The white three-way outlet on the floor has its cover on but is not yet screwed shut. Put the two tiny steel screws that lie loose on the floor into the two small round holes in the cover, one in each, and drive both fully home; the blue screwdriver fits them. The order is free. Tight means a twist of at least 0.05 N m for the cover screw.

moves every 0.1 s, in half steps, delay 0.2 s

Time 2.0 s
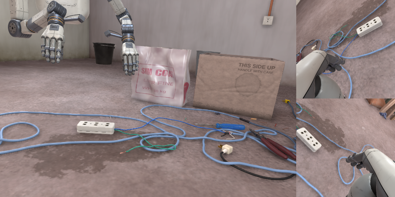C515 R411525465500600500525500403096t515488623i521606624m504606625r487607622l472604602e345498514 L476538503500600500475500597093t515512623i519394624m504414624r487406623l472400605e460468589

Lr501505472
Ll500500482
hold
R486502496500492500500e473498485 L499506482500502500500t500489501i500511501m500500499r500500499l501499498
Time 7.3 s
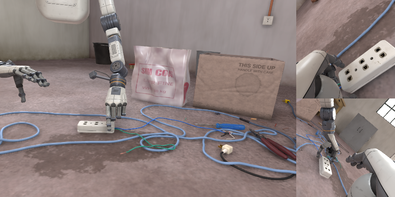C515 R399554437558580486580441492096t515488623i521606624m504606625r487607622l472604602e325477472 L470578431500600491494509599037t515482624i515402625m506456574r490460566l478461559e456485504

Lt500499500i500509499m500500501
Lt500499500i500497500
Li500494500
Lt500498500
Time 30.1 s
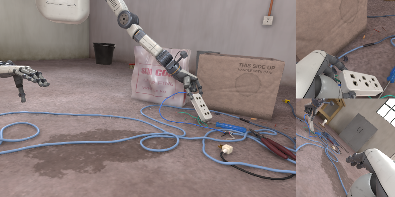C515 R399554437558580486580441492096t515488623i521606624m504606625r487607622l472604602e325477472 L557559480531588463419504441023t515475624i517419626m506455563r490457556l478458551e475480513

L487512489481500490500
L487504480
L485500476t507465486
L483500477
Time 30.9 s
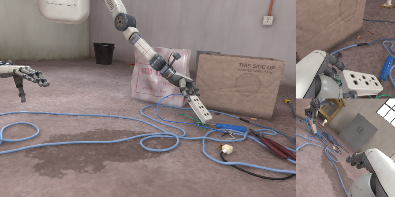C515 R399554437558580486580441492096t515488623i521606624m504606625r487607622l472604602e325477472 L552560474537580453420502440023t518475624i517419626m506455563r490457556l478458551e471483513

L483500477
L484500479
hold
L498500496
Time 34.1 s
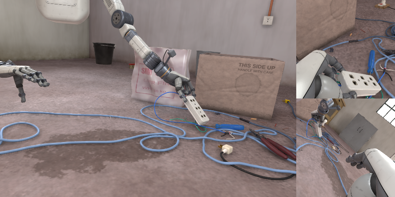C515 R399554437558580486580441492096t515488623i521606624m504606625r487607622l472604602e325477472 L546558462537580453420502440023t516475624i513419625m506455563r490457556l478458551e468481506

L487498530
L485496531
L485498531
L487500535
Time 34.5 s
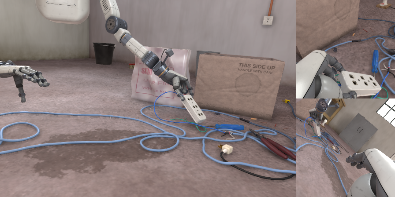C515 R399554437558580486580441492096t515488623i521606624m504606625r487607622l472604602e325477472 L544557466537580453420502440023t516475624i513419625m506455563r490457556l478458551e461487511

L491504533
L491506533
L495504523
L497502511
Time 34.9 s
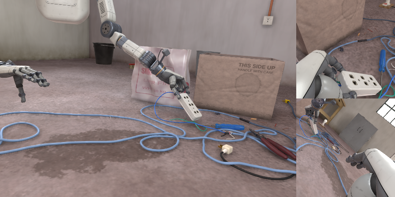C515 R399554437558580486580441492096t515488623i521606624m504606625r487607622l472604602e325477472 L541558473537580453420502440023t516475624i513419625m506455563r490457556l478458551e454492517

hold
hold
L499502498
L491504491
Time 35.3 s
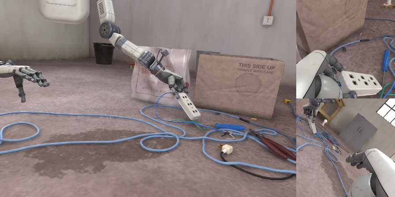C515 R399554437558580486580441492096t515488623i521606624m504606625r487607622l472604602e325477472 L540558476537580453420502440023t516475624i513419625m506455563r490457556l478458551e452494519

L482506485
L477510479
L478510480
L487504489
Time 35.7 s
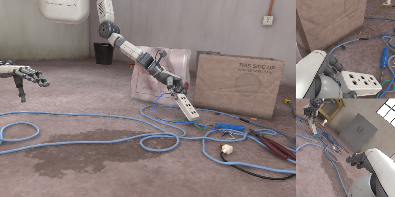C515 R399554437558580486580441492096t515488623i521606624m504606625r487607622l472604602e325477472 L538559474537580453420502440023t516475624i513419625m506455563r490457556l478458551e451493518

L495500496
hold
hold
L500500500
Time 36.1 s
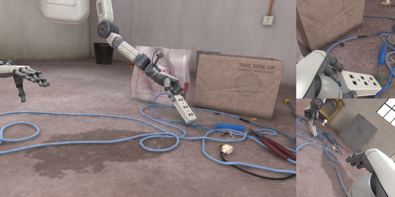C515 R399554437558580486580441492096t515488623i521606624m504606625r487607622l472604602e325477472 L536560471537580453420502440023t516475624i513419625m506455563r490457556l478458551e450493517

hold
L505500504
L516500512
L525502521
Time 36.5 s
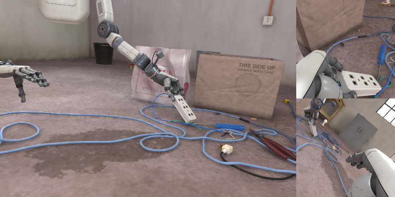C515 R399554437558580486580441492096t515488623i521606624m504606625r487607622l472604602e325477472 L536560471537580453420502440023t516475624i513419625m506455563r490457556l478458551e450493517

L528502521
L528500519
L533498514
L534498511
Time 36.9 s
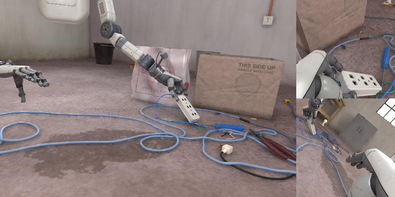C515 R399554437558580486580441492096t515488623i521606624m504606625r487607622l472604602e325477472 L541561475537580453420502440023t516475624i513419625m506455563r490457556l478458551e453493518

L532500512
L532500512
L532500512
L526498511
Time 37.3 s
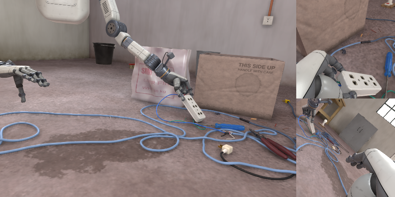C515 R399554437558580486580441492096t515488623i521606624m504606625r487607622l472604602e325477472 L548561478537580453420502440023t516475624i513419625m506455563r490457556l478458551e460491518

hold
hold
hold
hold
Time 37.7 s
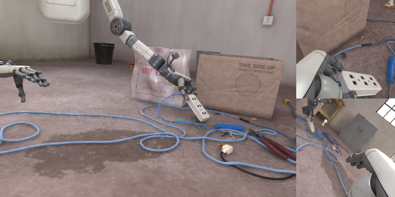C515 R399554437558580486580441492096t515488623i521606624m504606625r487607622l472604602e325477472 L552561480537580453420502440023t516475624i513419625m506455563r490457556l478458551e465488518

L484480495
L467460491502502499500
L463462486508510502500e437524502
L466474480515520506500
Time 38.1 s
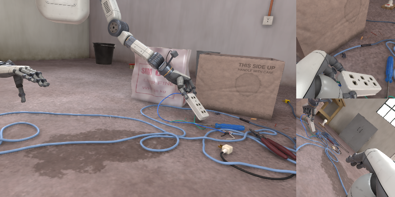C515 R398554437558580486580441492096t515488623i521606624m504606625r487607622l472604602e325477472 L550558479537580453420502440023t516475624i513419625m506455563r490457556l478458551e462490518

L469482476519526506500
L470486475521530505500
L472486474519530506500
L472486474519528506500
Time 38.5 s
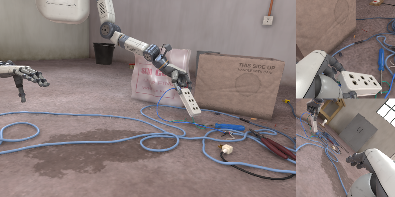C515 R399554437558580486580441492096t515488623i521606624m504606625r487607622l472604602e325477472 L542553475527586458412505454023t516475624i513419625m506455563r490457556l478458551e452493520

L470486475520528507500e505502513
L470488475520530507500e514502522
L472486474519530506500e521500522
L470488475519528506500e523498517
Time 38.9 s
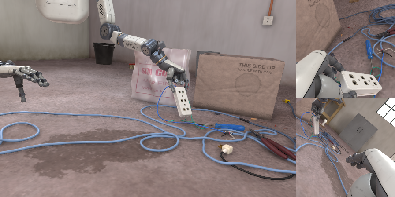C515 R398554437558580486580441492096t515488623i521606624m504606625r487607622l472604602e325477472 L535550470515593467403506475023t516475624i513419625m506455563r490457556l478458551e452494522

R500500500 L470486475520528507500e521496509
L476490477520528507500
L508496482514520504500
L548506492506510503500
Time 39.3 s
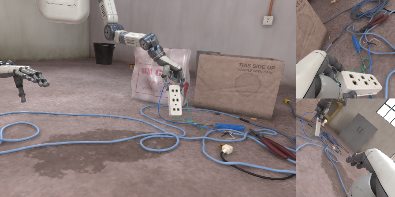C515 R399554437558580486580441492096t515488623i521606624m504606625r487607622l472604602e325477472 L528547465504598479400504497023t516475624i513419625m506455563r490457556l478458551e456494526

L571510500
L576512501500500500500
L572512502
L563508502
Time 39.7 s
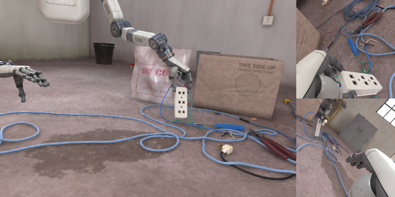C515 R399554437558580486580441492096t515488623i521606624m504606625r487607622l472604602e325477472 L538549463501599484400501504023t516475624i513419625m506455563r490457556l478458551e465489521

L539504501
L514502501
hold
hold
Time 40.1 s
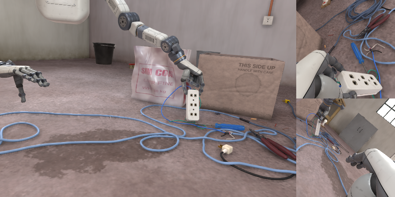C515 R399554437558580486580441492096t515488623i521606624m504606625r487607622l472604602e325477472 L549551463501599484400501504023t516475624i513419625m506455563r490457556l478458551e475480514

hold
L499504498
L499510498
L502512499
L502510499
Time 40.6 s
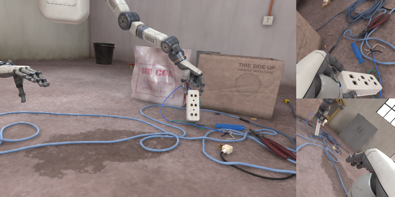C515 R399554437558580486580441492096t515488623i521606624m504606625r487607622l472604602e325477472 L549551463501599483400502504023t516475624i513419625m506455563r490457556l478458551e475480514

L499506498
hold
L498502492497494499500
L495502487495490498500
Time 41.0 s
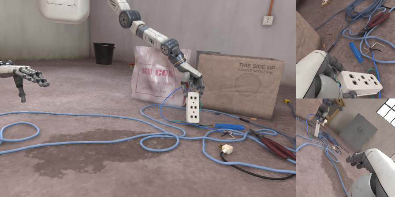C515 R399554437558580486580441492096t515488623i521606624m504606625r487607622l472604602e325477472 L549553463501599484400502504023t516475624i513419625m506455563r490457556l478458551e476478512

L494502485493488499500
L495502487492488498500
L496502489490486499500
L495506491487486498500
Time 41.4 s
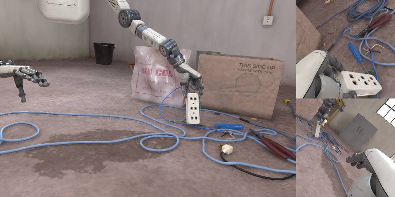C515 R399554437558580486580441492096t515488623i521606624m504606625r487607622l472604602e325477472 L548554461503598480400502498023t516475624i513419625m506455563r490457556l478458551e476477510

L495506491486488496500
L493508492486488496500
L494508494485488497500
L494508494485488497500
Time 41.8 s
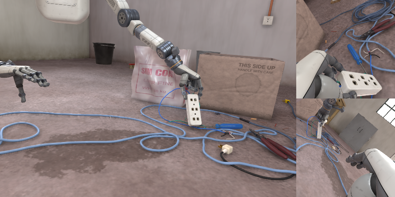C515 R399554437558580486580441492096t515488623i521606624m504606625r487607622l472604602e325477472 L548555458507596472401504488023t516475624i513419625m506455563r490457556l478458551e475477509

L496506497490492499500
hold
hold
hold
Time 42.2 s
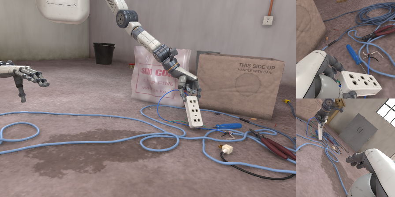C515 R399554437558580486580441492096t515488623i521606624m504606625r487607622l472604602e325477472 L547556457511593464402504479023t516475624i513419625m506455563r490457556l478458551e473479509

L498486501495498498500
L496478502487496498500
L493492504480494497500
L494510501475492496500
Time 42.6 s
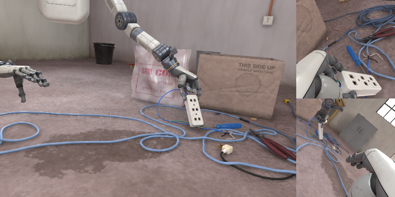C515 R399554437558580486580441492096t515488623i521606624m504606625r487607622l472604602e325477472 L546554457512591461403504478023t516475624i513419625m506455563r490457556l478458551e472481510

L497528499479494495500
L498534501486496496500
L494520510498504496500
L493504520511510494500
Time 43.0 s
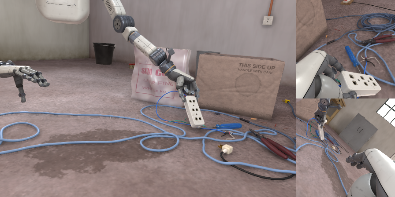C515 R399554437558580486580441492096t515488623i521606624m504606625r487607622l472604602e325477472 L546557457517584449404503473023t516475624i513419625m506455563r490457556l478458551e469484514

L495496528518514490500
L497492527518516488500
L499494528519520489500
L505494525518520492500
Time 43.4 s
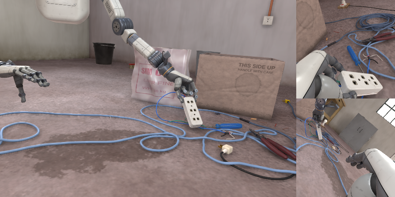C515 R399554437558580486580441492096t515488623i521606624m504606625r487607622l472604602e325477472 L545558461518587454402510481023t516476624i513419625m506455563r490457556l478458551e468487517

L507494526513514495500
L508496527506506499500
L509498529503500501500
L511498528502496499500
